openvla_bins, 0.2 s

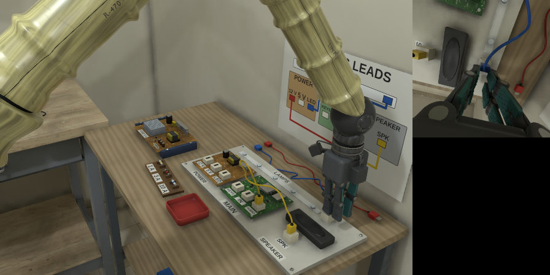R 298 158 930, 2 88 47, 87 -25 43, 17. Base. Camera 645, -1 -88 -47

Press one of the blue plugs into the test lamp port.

128 128 128 128 128 128 18 128 128 128
